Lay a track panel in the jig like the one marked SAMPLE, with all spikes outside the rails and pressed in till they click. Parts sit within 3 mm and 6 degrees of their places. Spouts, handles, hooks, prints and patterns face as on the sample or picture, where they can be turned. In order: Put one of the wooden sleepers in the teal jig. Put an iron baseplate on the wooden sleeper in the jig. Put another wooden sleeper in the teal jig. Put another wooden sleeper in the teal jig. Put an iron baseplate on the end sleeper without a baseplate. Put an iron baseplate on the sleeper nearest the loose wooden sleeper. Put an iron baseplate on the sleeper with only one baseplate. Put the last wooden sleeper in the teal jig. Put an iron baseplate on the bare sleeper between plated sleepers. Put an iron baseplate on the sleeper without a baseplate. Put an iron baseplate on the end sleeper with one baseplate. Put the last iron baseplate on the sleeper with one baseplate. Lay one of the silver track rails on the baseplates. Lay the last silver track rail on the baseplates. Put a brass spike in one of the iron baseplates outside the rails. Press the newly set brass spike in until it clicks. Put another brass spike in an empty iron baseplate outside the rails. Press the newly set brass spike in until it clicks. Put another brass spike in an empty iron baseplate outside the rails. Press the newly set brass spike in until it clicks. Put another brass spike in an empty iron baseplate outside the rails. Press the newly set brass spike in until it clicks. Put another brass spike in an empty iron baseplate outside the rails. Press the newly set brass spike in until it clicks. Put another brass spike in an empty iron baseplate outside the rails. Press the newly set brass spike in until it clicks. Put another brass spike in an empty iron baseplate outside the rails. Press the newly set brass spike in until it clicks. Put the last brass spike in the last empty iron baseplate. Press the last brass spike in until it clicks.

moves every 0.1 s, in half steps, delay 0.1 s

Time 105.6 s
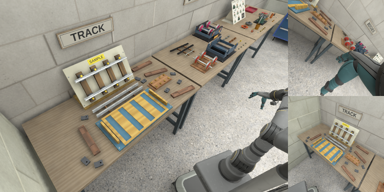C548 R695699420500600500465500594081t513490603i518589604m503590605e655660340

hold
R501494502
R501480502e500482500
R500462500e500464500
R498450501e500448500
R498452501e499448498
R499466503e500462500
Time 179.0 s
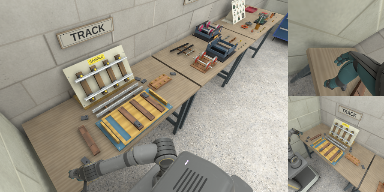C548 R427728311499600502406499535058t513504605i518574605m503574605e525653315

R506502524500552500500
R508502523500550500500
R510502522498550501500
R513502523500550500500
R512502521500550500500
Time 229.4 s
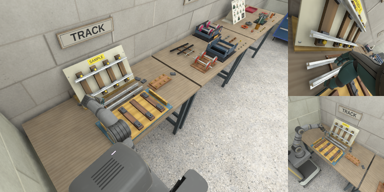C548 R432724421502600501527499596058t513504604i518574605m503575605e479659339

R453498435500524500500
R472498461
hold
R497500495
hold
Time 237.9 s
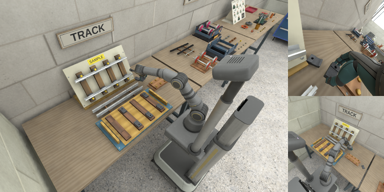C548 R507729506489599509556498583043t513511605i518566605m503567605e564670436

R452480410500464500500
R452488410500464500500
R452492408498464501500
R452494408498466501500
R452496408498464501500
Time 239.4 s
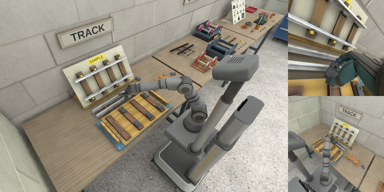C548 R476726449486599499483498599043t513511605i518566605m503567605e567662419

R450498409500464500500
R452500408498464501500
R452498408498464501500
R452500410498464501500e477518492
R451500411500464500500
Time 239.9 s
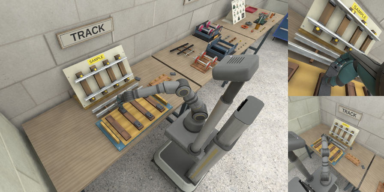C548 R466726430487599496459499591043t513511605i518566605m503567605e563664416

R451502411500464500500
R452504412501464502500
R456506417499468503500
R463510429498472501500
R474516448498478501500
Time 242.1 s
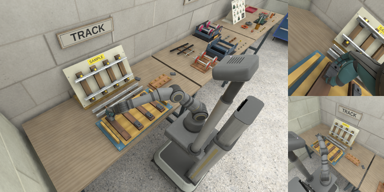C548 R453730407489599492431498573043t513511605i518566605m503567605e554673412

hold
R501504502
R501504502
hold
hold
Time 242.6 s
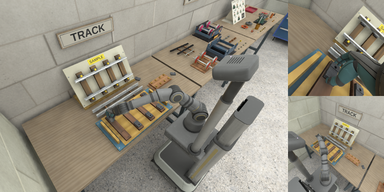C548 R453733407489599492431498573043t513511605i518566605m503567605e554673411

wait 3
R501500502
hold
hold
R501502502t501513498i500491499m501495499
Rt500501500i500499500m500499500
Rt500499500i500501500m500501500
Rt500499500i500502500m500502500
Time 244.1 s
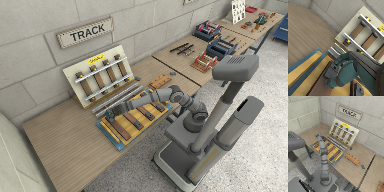C548 R453732407489599493431498573058t513504605i518574606m503575606e554673411

R512468514500508500500m500500499
R535470538500520500500t500501500
R561478565502530499500
R582486587502540499500
R594490599501546497500
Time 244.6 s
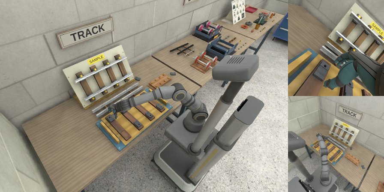C548 R459728413488599494440498580058t513504605i518574605m503575605e557670412

R596494604501550497500
R597496606501550497500
R597498606500550496500
R598498603500550496500
R599498605500550496500
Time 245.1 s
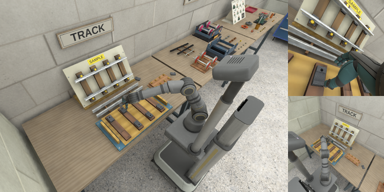C548 R478727434488599498470498595058t513504605i518574605m503575605e569660415

R598498603502550495500
R596500604500550496500
R596500604500550496500
R596500604501550497500
R598500603500550496500
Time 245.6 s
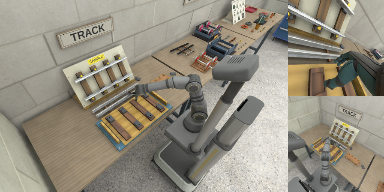C548 R498727455491600502505499600058t513504605i518574605m503575605e577656417

R598500603500550496500
R596498604500550496500
R596500604500550496500
R596500604498550496500
R596500604499550498500
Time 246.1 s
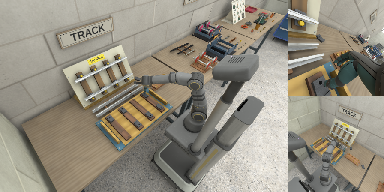C548 R518727476495600504539498592058t513504605i518574605m503575605e581655420

R596498604499550498500
R596500604499548498500
R596500604498548496500
R597500606498550496500
R598500603498550496500
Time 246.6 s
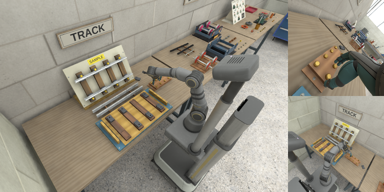C548 R538727497497600504568499573058t513504605i518574605m503575605e581656425

R598500603499550498500
R598500603499548498500
R596500604499548498500e485536572
R596502604499550498500
R596506604497550499500
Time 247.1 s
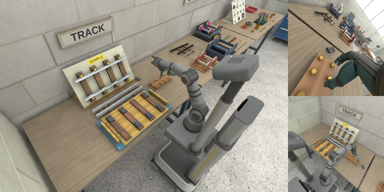C548 R557727518500600503589499545058t513504605i518574605m503575605e577661436

R596512604497550499500
R594522599497548499500
R585532592499544498500
R564542567499536498500
R540544544499526498500
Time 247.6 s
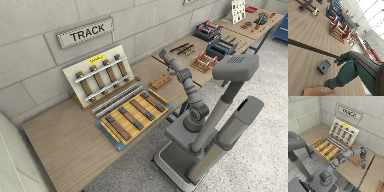C548 R576730538501600500599499513058t513504605i518574605m503575605e576675456

R518534520500514500500
R507518508
hold
hold
hold
hold
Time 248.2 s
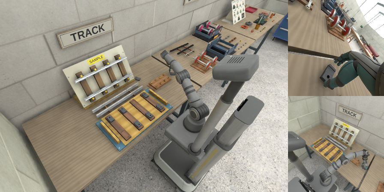C548 R580736542502600500600498504058t513504605i518574605m503575605e577684463

hold
hold
R500498500
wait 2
R499512498
R499524498
R499530498
R499526498
hold
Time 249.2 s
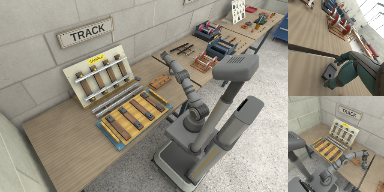C548 R580739541502600500600498504058t513504605i518574605m503575605e576684463

hold
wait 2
Rt500502500i500498500m500497500
Rt500504500i500496500m500495500
Rt500504500i500496500m500495500
Rt500504500i500495500m500495500
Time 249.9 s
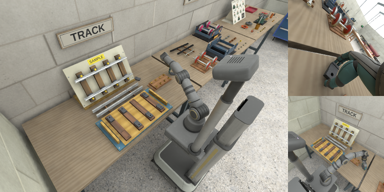C548 R580740541502600500600498504055t513505605i518573605m503573605e576684463

Rt500504500i500495500m500495500
Rt500504500i500495500m500495500
Rt500499500i500495500m500495500
Rt500505500i500497500m500499500
Rt501515498i500492499m500497499
Rt502526496i500488498m500495499
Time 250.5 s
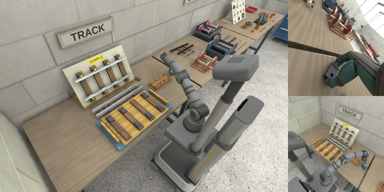C548 R580740541502600500600498504046t513508605i518566606m503566605e576684463

Rt502526495i500486497m500493498
Rt502526494i499483496m500490498
hold
R500494500
R500488500
R500476500
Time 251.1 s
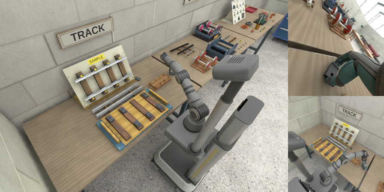C548 R580740541502600500600498504043t513511604i517566605m503566605e576684463

R499464498500498500500
R492450486500490500500
R481440469500478500500
R462440439500468500500
R447448413500460500500t500526495m501491498
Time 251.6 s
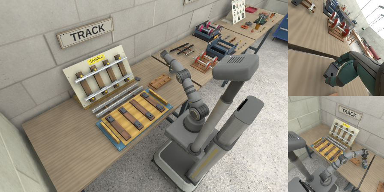C548 R577731537502600500599498513043t513511604i517566605m503566605e576676457

R436464392500454500500
R430476381500452500500
R425488377500450500500
R424494375498450501500
R424498375497450499500
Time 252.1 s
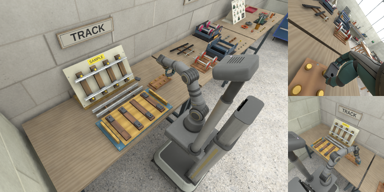C548 R564726517501600502591498542043t512510605i517565605m503566605e579661439

R424498375497452499500
R424500375499452498500
R425498377500452500500
R425500377498450501500t503527494i500484497
R425498377498450501500
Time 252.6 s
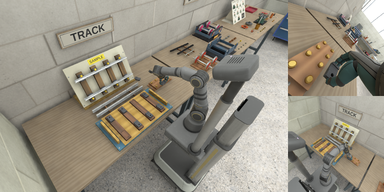C548 R549726491501600502571498570043t512510605i517565605m503566605e587654423

R425498377498450501500
R425498377500452500500
R424498375498452501500
R424500375497452499500
R425500377497452499500
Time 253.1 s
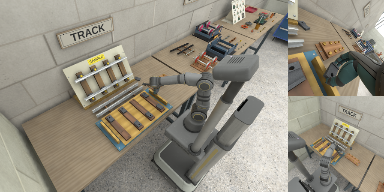C548 R533726466500600502542498591043t512510605i518566605m503566605e593652416

R425500377499450498500
R425498377500450500500
R425498377498450501500
R425498377498452501500
R425498377498452501500
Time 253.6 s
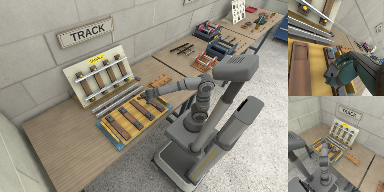C548 R517726440500600502509498600043t512510605i518566605m503566605e592652413

R425498377500452500500
R425498377498450501500
R423498378498450501500
R423500378498450501500
R425500377498450501500
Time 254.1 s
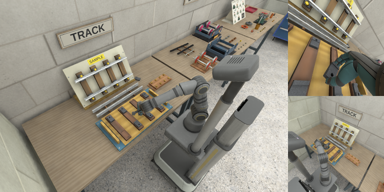C548 R502726415500600502474498597043t512510605i518566605m503566605e584654411

R425500377500450500500
R426502379498452501500
R428504382498454501500
R435508394499458503500
R445510409499462503500
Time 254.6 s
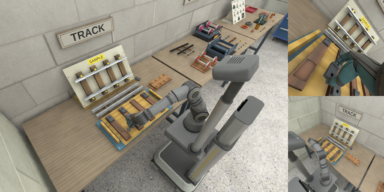C548 R486726390500600501444499583043t512510605i518566605m503566605e572659406

R461516437501472502500t504526494
R476522461500482500500
R489518483
R495510496498496501500
hold
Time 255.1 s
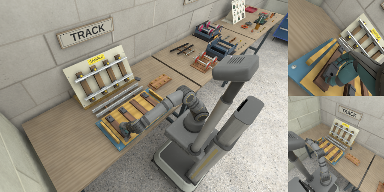C548 R479730379499600502431498573043t515511605i518566605m503566605e564664402

Rt500526494
hold
R501498502
hold
hold
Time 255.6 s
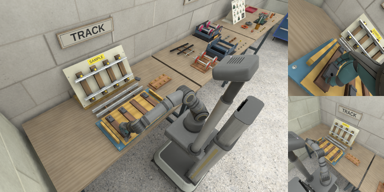C548 R479730379499600501431498572043t514511605i518566605m503566605e565664402

R502498504
hold
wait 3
R501506502501500497500
R501512502504498495500
R501514502
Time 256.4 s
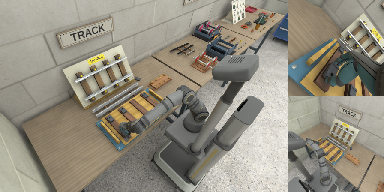C548 R480731379500600502431498572043t514511605i518566605m503566605e564665402

hold
R501506502
R501506502499500498500
hold
hold
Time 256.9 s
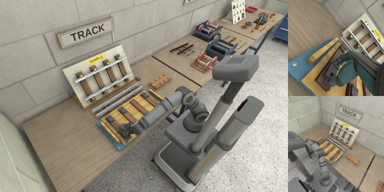C548 R480733379501600503430499572043t514511604i518566605m503566605e563665402

hold
R499500503t500520497i500487498m500493499
R499502503t500507500i500496500m500497500
R501500502t500499500i500501500m500501500
Rt500499500i500501500m500501500
R501498502t500498500i500502500m500502500
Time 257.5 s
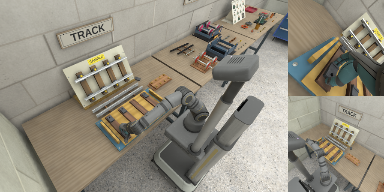C548 R479733379501600503430499572045t513510605i518567606m503567606e563666402

R501496502t500498500i500502500m500502500
R501490502t500494500i500505500m500506500
R501482502i500506500
R502468504t500497500i500504500
R502454512500498500500
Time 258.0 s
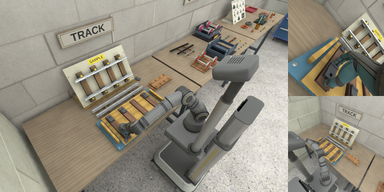C548 R480732379501600503430499572055t513505605i518572606m503573606e563665402

R508444544497494499500t499501500
R513438577496492497500
R521448612495490496500
R527460631495488496500
R528476642494486494500
